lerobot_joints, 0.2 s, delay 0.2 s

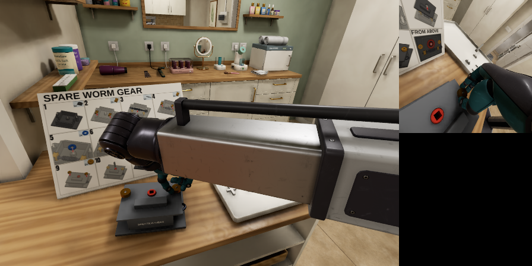R joints -70 82 188 -31 -104 123, 347 544 907, 0 0 -100, 59 -81 0, 16, tips 12 31 121, 23 62 122, 6 61 122, -8 29 64, -17 31 57. Torso joints 696. Base. Camera -37 476 1297, 87 3 -50, 6 -100 4
{"j1.pos": -70.5, "j2.pos": 82.5, "j3.pos": 187.6, "j4.pos": -30.7, "j5.pos": -103.5, "j6.pos": 122.9, "grip.pos": 17, "thumb_x.pos": 12.3, "thumb_y.pos": 30.6, "thumb_z.pos": 121.4, "index_x.pos": 23.4, "index_y.pos": 62.4, "index_z.pos": 122.5, "middle_x.pos": 6.0, "middle_y.pos": 61.3, "middle_z.pos": 122.5, "ring_x.pos": -7.7, "ring_y.pos": 28.6, "ring_z.pos": 64.3, "little_x.pos": -17.1, "little_y.pos": 31.2, "little_z.pos": 56.7, "t1.pos": 696.0, "forward.pos": 0.0, "left.pos": 0.0, "turn_left.pos": 0.0}

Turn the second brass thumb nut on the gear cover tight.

{"j1.pos": -71.0, "j2.pos": 82.4, "j3.pos": 171.9, "j4.pos": -33.1, "j5.pos": -99.0, "j6.pos": 115.8, "grip.pos": 19, "thumb_x.pos": 12.3, "thumb_y.pos": 29.5, "thumb_z.pos": 121.5, "index_x.pos": 23.4, "index_y.pos": 63.4, "index_z.pos": 122.5, "middle_x.pos": 6.5, "middle_y.pos": 61.9, "middle_z.pos": 122.6, "ring_x.pos": -7.9, "ring_y.pos": 28.7, "ring_z.pos": 64.0, "little_x.pos": -16.7, "little_y.pos": 31.3, "little_z.pos": 57.4, "t1.pos": 696.1, "forward.pos": 0.0, "left.pos": 0.0, "turn_left.pos": 0.0}
